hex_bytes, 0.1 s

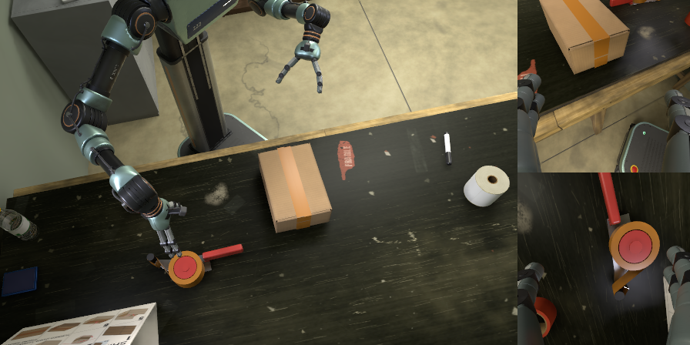R -304 1127 420, 20 98 -5, 2 -6 -100, 126, tips 0 -75 145, 12 74 147, -12 74 146. L 84 1120 950, -27 57 -78, -95 -1 32, 126, tips 0 75 146, 12 -74 147, -12 -74 147. Base. Camera 1318, -5 88 47, 100 5 0

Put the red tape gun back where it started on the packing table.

8057F97F5800800800000800800800800800800800800800800800800800800800000800800800800800800800800800800800800
